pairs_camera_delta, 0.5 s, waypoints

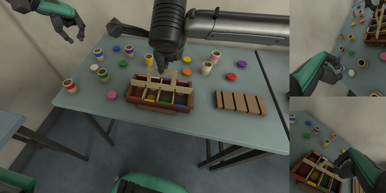R 56 -90 416, 5 55 83, 26 -81 53, 1, tips 16 37 124, 24 52 126, 6 54 125, -10 42 56, -22 41 51. L -249 -209 462, -7 47 88, -76 54 -36, 17, tips 15 -31 124, 24 -63 126, 6 -63 125, -10 -40 66, -22 -39 60. Base. Camera 431, -5 -58 -81

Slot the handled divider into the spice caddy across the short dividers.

R: position x=-2 y=+1 z=+5 rotation rx=+1.7 ry=+1.1 rz=+0.8 grip=-1 thumb thumb_x=+0 thumb_y=+12 thumb_z=-4 index index_x=-2 index_y=-6 index_z=-2 middle middle_x=+0 middle_y=-4 middle_z=-2 ring ring_x=+0 ring_y=+0 ring_z=+0 little little_x=+1 little_y=-1 little_z=+0 | L: thumb thumb_x=+0 thumb_y=+0 thumb_z=+0 index index_x=+0 index_y=+0 index_z=+0 middle middle_x=+0 middle_y=+0 middle_z=+0 ring ring_x=+0 ring_y=+0 ring_z=+0 little little_x=+0 little_y=+0 little_z=+0 | base forward=+0 left=+0 turn_left=+0.0
